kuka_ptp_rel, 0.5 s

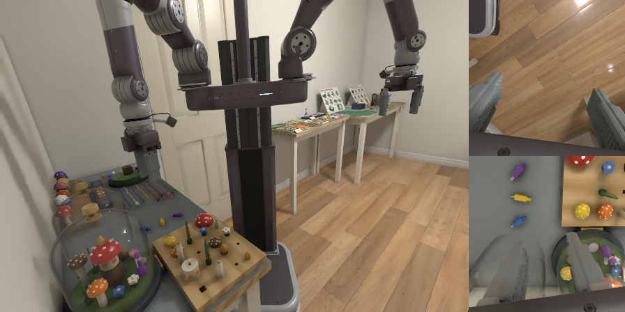R joints 14 49 4 124 0 3 22, 367 -267 984, 0 0 -100, 59 81 0, 43. L joints 89 24 30 101 0 24 -89, 68 547 1057, 0 0 -100, 0 100 0, 94. Torso joints 881. Base. Camera 879 24 1199, -94 -10 -32, -7 99 -8

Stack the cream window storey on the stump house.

R: PTP_REL {A1 -13.60, A2 7.65, A3 -4.83, A4 -17.00, A5 -0.11, A6 14.06, A7 -0.08}
L: PTP_REL {A1 0.01, A2 -0.07, A3 0.02, A4 0.07, A5 0.00, A6 -0.03, A7 -0.01}
